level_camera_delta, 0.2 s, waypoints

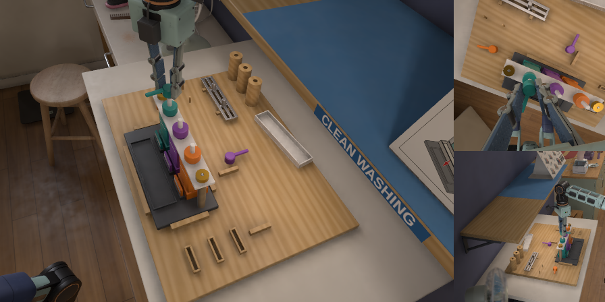R -86 460 535, 0 100 0, 89 0 -45, 24. Base. Camera 671, 6 78 62, 100 -8 0

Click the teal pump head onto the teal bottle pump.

R500505500500509499492 B499500500
